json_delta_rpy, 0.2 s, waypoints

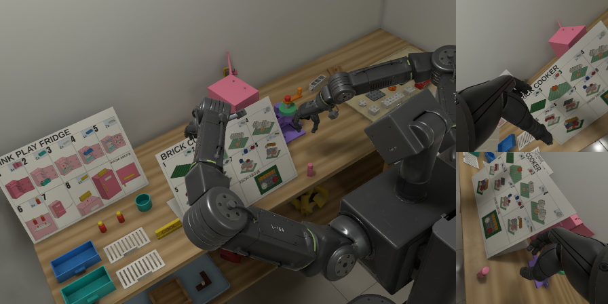R 522 -100 174, 1 1 -100, 78 62 1, 32, tips 12 17 105, 20 61 106, 5 61 105, -8 34 55, -18 32 50. L 507 261 340, 0 0 -100, -100 0 0, 81, tips 13 10 103, 18 -89 104, 3 -90 105, -11 -90 102, -24 -88 86. Base. Camera -315 614 1178, 64 -32 -70, -54 -84 -10

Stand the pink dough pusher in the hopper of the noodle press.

{"right": {"position": {"x": -42.1, "y": 13.9, "z": -66.1}, "rotation": {"roll": -0.4, "pitch": 0.2, "yaw": 18.8}, "thumb": {"thumb_x": 0.1, "thumb_y": 0.0, "thumb_z": 0.0}, "index": {"index_x": 0.2, "index_y": -0.3, "index_z": 0.0}, "middle": {"middle_x": -0.5, "middle_y": -0.1, "middle_z": 0.0}, "ring": {"ring_x": 0.0, "ring_y": 0.1, "ring_z": -0.5}, "little": {"little_x": 0.4, "little_y": 0.0, "little_z": -0.9}}, "left": {"position": {"x": 0.1, "y": 0.2, "z": -0.2}, "rotation": {"roll": 0.0, "pitch": -0.1, "yaw": 0.0}}, "base": {"forward": -0.7, "left": 0.7, "turn_left": 0.0}}
